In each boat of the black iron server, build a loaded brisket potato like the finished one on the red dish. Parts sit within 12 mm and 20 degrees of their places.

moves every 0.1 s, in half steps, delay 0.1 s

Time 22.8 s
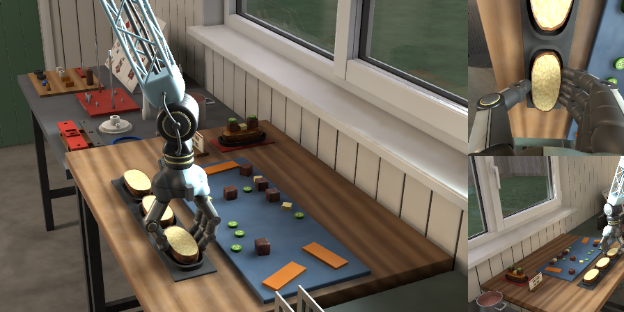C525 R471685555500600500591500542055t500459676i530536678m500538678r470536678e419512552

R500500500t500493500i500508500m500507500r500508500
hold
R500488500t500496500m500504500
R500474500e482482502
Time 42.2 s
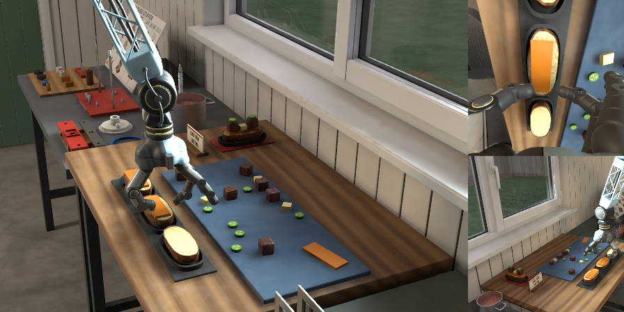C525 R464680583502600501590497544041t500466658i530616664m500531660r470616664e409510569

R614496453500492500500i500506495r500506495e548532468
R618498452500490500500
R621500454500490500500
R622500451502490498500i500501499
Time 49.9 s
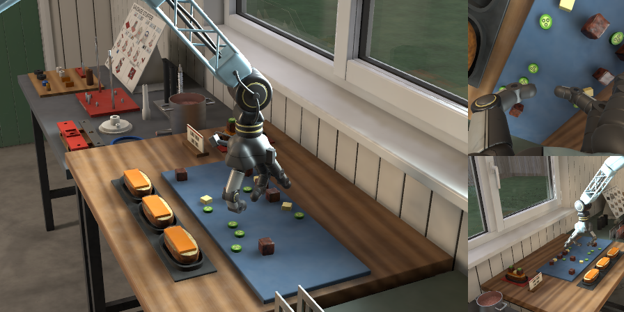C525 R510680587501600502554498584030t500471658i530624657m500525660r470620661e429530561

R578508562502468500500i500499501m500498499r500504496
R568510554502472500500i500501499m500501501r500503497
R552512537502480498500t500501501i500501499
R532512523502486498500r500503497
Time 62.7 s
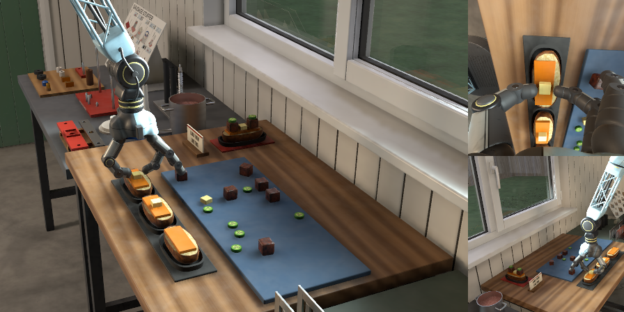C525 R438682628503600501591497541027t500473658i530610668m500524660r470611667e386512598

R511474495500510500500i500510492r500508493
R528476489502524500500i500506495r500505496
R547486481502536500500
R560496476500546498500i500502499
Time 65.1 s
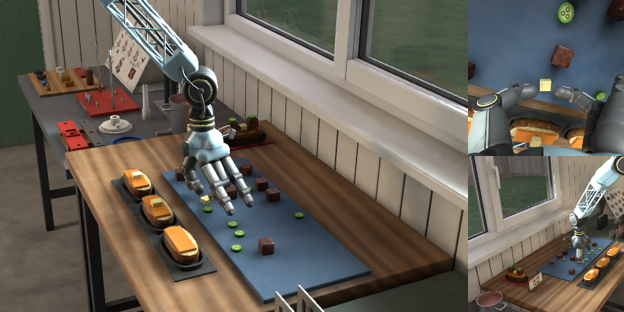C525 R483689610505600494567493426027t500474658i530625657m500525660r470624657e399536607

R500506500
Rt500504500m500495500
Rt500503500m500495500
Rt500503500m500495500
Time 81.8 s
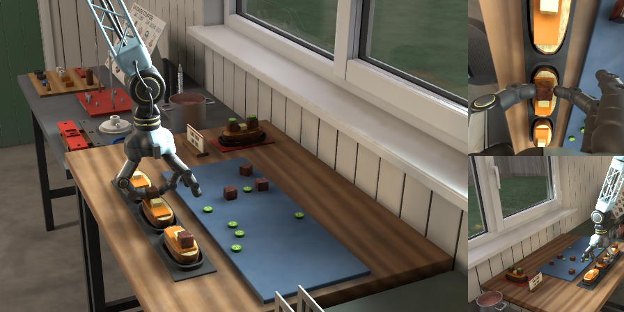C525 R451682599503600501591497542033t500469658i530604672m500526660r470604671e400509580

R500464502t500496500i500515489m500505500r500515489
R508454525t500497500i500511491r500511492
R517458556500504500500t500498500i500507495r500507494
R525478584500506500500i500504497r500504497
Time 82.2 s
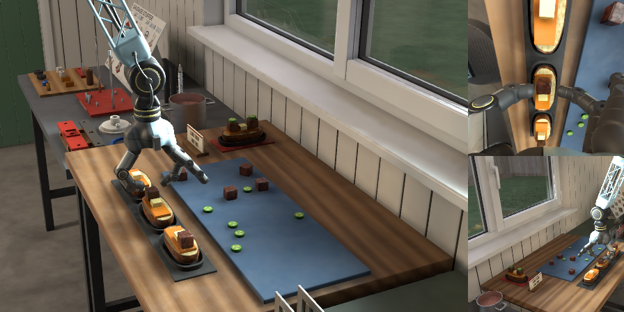C525 R453675603503600501591497541040t500467658i530621659m500530660r470622660e395505581

R531498598500506500500r500502498e487536560
R533514601500506500500
R533520601500508500500
R529524592500508500500
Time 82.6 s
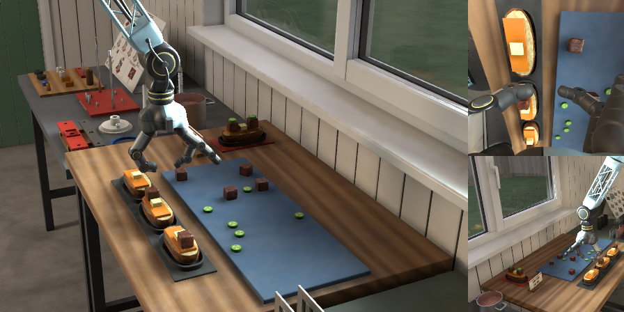C525 R459674621502600501593497537041t500466657i530624657m500531661r470624657e394512591

R527526582500506498500
R521526565502504498500
R514524544
R507516521502502500500
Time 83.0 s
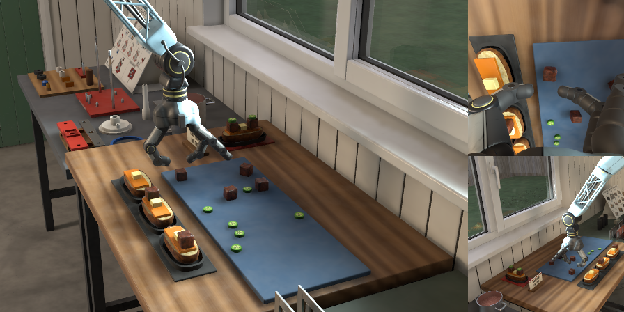C525 R465680640502600500595498532041t500466658i530624657m500531661r470624657e395526603

hold
hold
R500498500
hold
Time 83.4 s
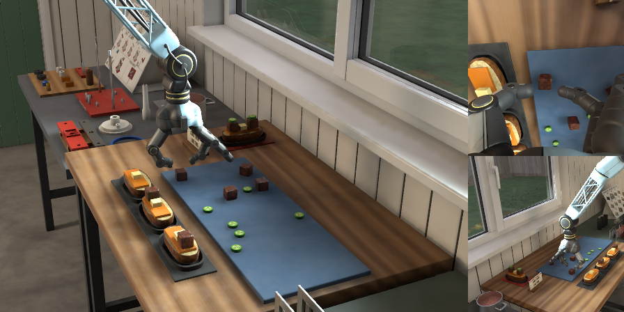C525 R465682642502600501595498532041t500466658i530624657m500531661r470624657e395526603

R500510500
R498522498
R500532498
R500536498t500502500m500498499
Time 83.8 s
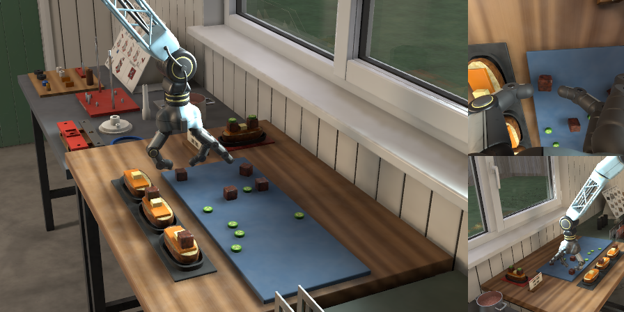C525 R465684642502600501595497532041t500466658i530624657m500531661r470624657e396528604

R500528498t500505500m500495499
R500516500t500506501m500495500
Rt500505500m500495500
Rm500495500
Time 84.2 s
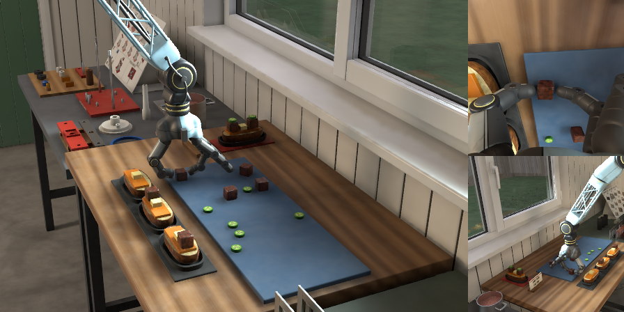C525 R465690642502600501595498532034t500470658i530624657m500528660r470624657e398532605

Rt500503500m500495500
Rm500495500
Rt500503500m500495500
Rt500499500m500499500
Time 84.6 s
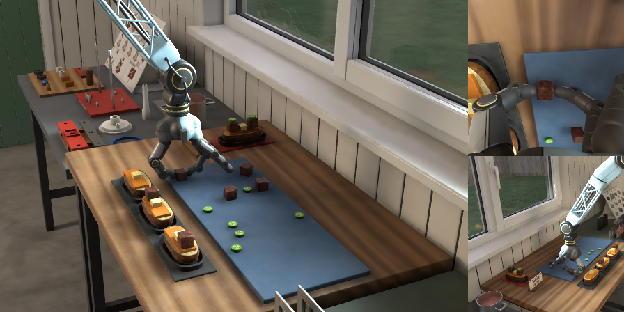C525 R465690642502600501595497532026t500473658i530624657m500522660r470624657e398532605

Rt500501499i500499501m500497499r500498502
Rt500502498i500494505m500496497r500493506
Ri500492506m500496498
R500490500t500503499i500492506m500495498r500492506
R498478498t500503499i500492506r500492506
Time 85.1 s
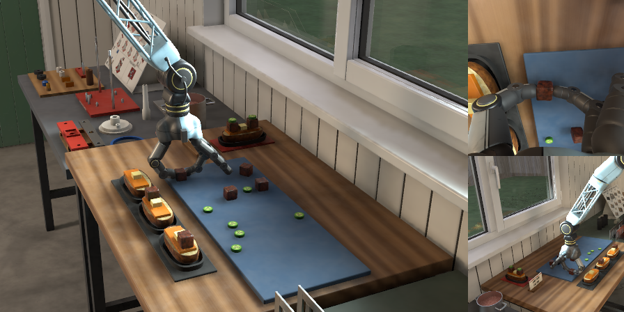C525 R465690642502600501595497532023t500474657i530619662m500521659r470619661e398532605

R478466495500498500500i500492505r500492506
R453460490500496500500i500492505r500492505
R427460484500492500500i500492505r500492505
R412464481500490500500i500492504r500493504
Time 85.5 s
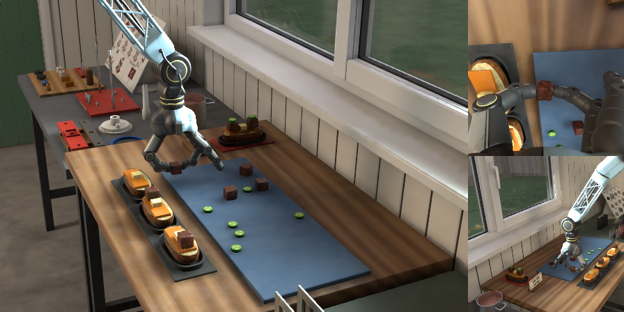C525 R458683640503600501594497534023t500474657i530609669m500520660r470609669e392521602

R411472479500490500500i500493504r500493504
R416480482500492500500
R433492487498494500500
R453500490498494502500
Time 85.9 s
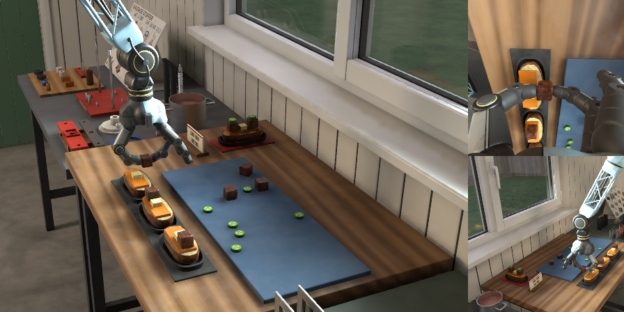C525 R439677636503600502592496540023t500474657i530601673m500520660r470602673e382511599

R476504493
R493502497
hold
R500500500
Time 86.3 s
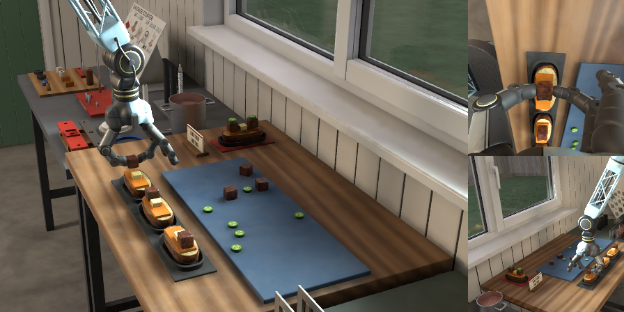C525 R435678635503600501591497542023t500474657i530601673m500520660r470601673e382510599

hold
R500508500
R501520504500498500500i500499501r500499500
R501522504t500501500i500499500m500498500
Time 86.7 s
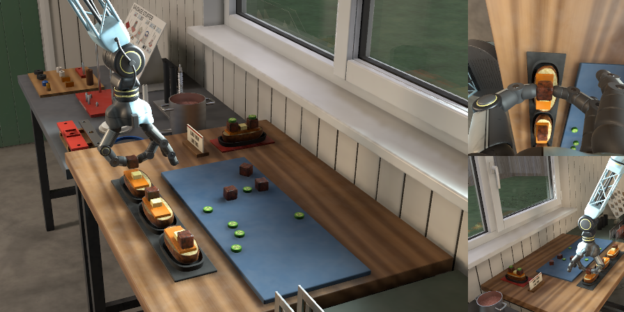C525 R434678635502600501591497542023t500474657i530601673m500520660r470601673e382511599

R502514502t500499500i500500499m500501500r500501500
R500506500i500501500r500501500
R500502500t500499500
Rt500499500m500501500
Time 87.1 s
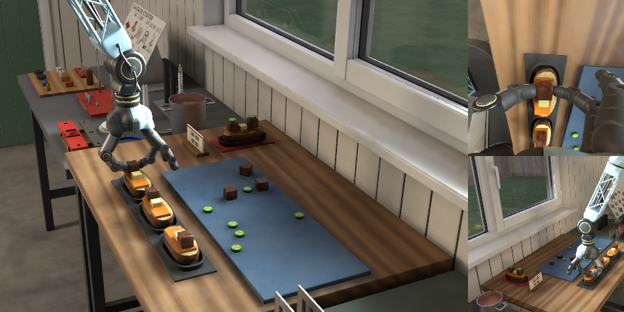C525 R435682636502600501590497543025t500473658i530601673m500522660r470601673e383513600

Rt500497500i500499500m500503500
Rt500494501i500505497m500507500r500505497
Rt500498500i500513491m500502500r500513492
R500486500t500498500i500516490m500503500r500516489
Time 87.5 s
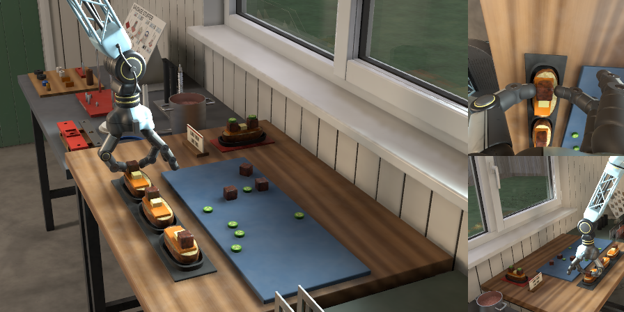C525 R435682636502600501590497543032t500470658i530603672m500526660r470603672e383513600

R500468500t500496500i500515490m500505500r500516489
R521456503500496500500t500497500i500511492r500512491e487480489
R551456509500488500500i500507494
R586466515500478500500r500503497
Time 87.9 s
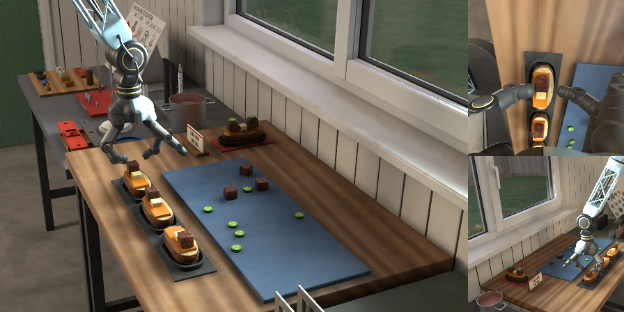C525 R440674637503600502588497547040t500467658i530621660m500531660r470623659e382510598

R609482520500474500500i500504496
R622494521500472500500r500501499
R622502523500470500500r500504496
R622506523500470500500i500505496
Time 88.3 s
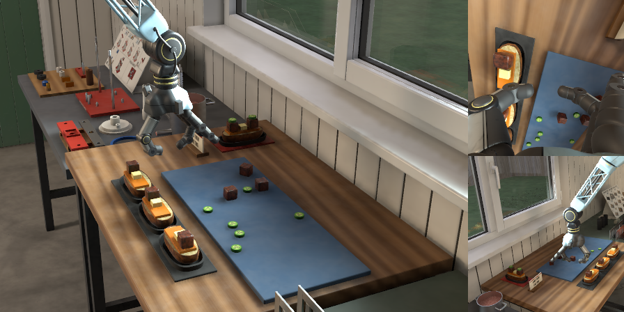C525 R465672642502600501576498564041t500466658i530621660m500531660r470622660e396519596

R622510523502470498500r500504496
R622514523502470498500r500504496
R620518524502472500500i500501499
R610522522502474500500
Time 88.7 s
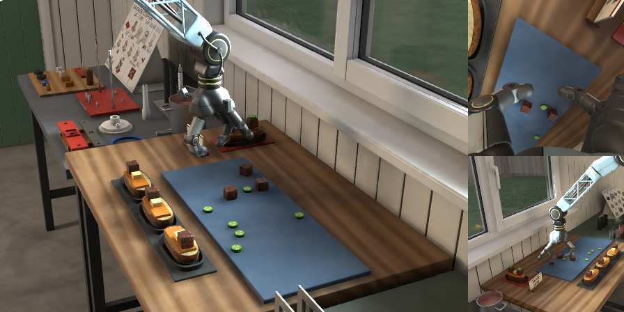C525 R491674647501600502560498580041t500466658i530625657m500531660r470622660e413536594

R594526517502478498500
R569528513502484498500
R545528510502488498500
R524522507
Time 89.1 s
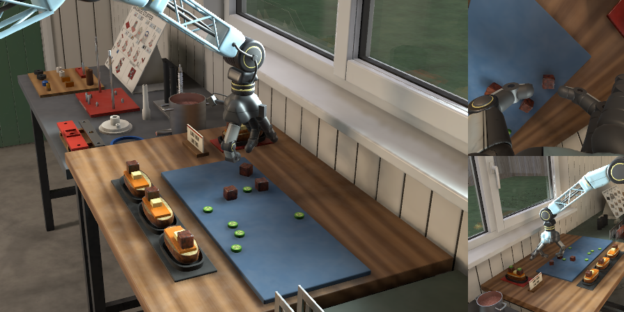C525 R506680650501600502549498587041t500466658i530625657m500531660r470622660e421551593

hold
hold
hold
R500502500
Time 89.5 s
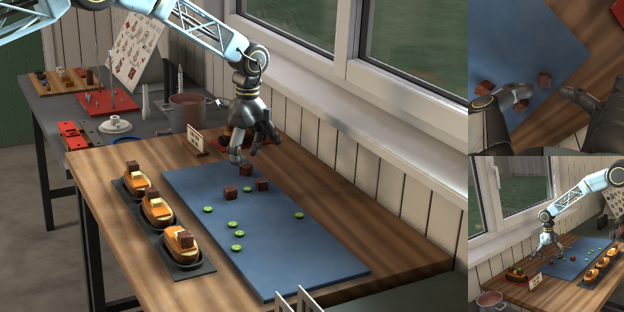C525 R508681650501600502548498588041t500466658i530625657m500531660r470622660e423555593

R498514500
R496526499
R496534499
R498534500t500503500m500498500r500503497
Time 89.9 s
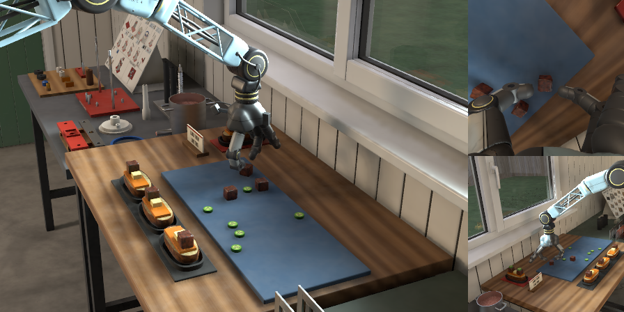C525 R508686650501600502548497588041t500466658i530625657m500531660r470622660e424558593

R500526500t500506500m500495500
R500516500
Rm500495500
Rt500503500m500495500
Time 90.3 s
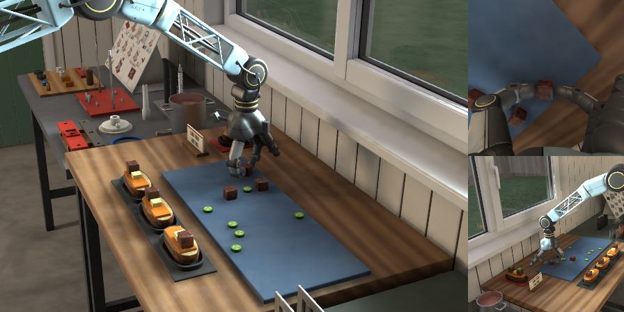C525 R508690650501600502548497588032t500471658i530625657m500527660r470621660e424560594

Rm500495500
Rt500503500m500495500
Rt500503500m500495500
Rt500499500m500499500
Rt500500499i500498502m500497499r500503498
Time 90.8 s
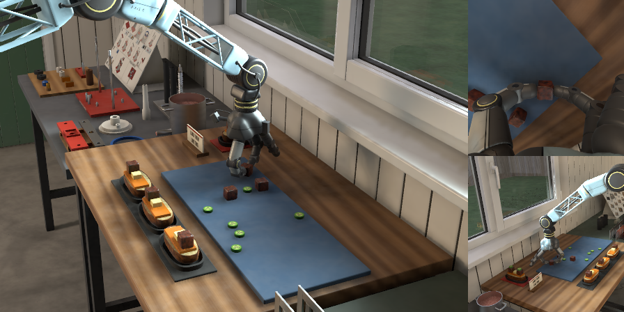C525 R508690650502600502548497588024t500474658i530625657m500521660r470621660e424560594

Rt500502498i500494505m500496497r500498501
Ri500493506r500495504
R500488498t500504499i500493506m500495498r500492506
R493476495i500492506r500492506e490476502
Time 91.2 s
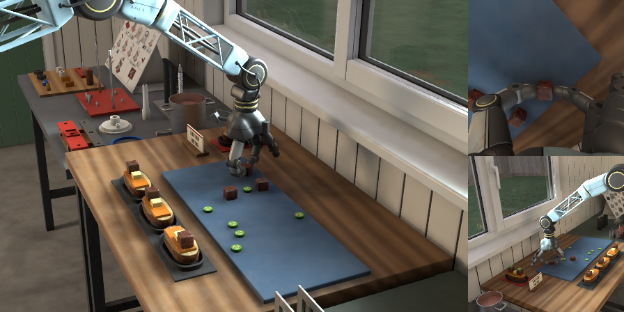C525 R508690650501600502548497588023t500473657i530619662m500520659r470618662e424560594

R470470486500508500500i500492506r500492506e478446503
R446472478500516500500r500492505e467424501
R422474464500522500500i500494504r500492505e457408500
R406478456500526500500e448402498
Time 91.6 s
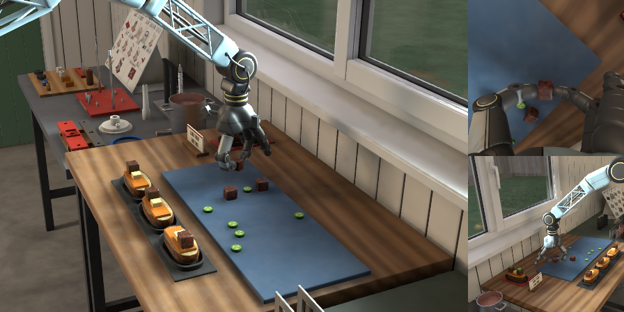C525 R499684647502600503555497583023t500474658i530611668m500520660r470608669e420549594

R395478454500528500500i500496502r500494503e442406499
R393480453498528502500i500497502e440414497
R390484451498528502500i500496502r500496502e440424499
R390486451498530502500
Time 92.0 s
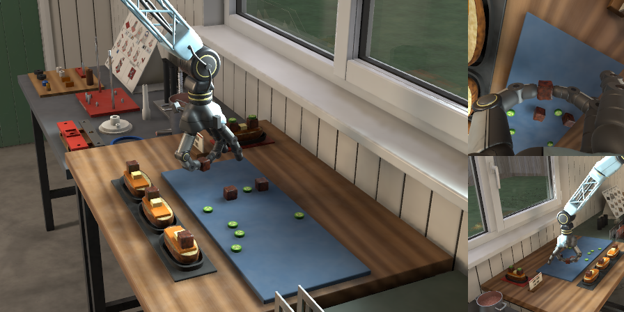C525 R477680636503600503571496570023t500474658i530607671m500520660r470602673e408529593

R390488451498530502500
R393490453498528502500i500497501
R404492458498526502500
R418496465498522502500i500497501
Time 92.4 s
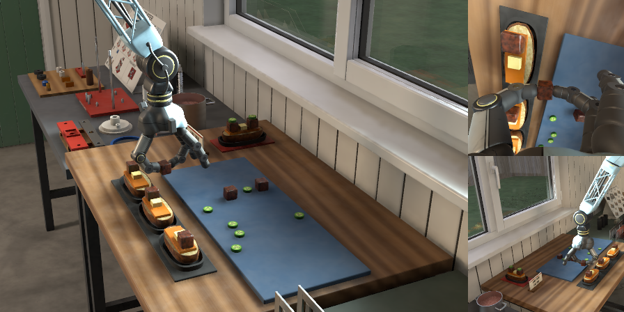C525 R453677626503600502585496553022t500474658i530602673m500520660r470600674e395514592

R440502473498516502500
R459506481498512500500
R477506491
hold
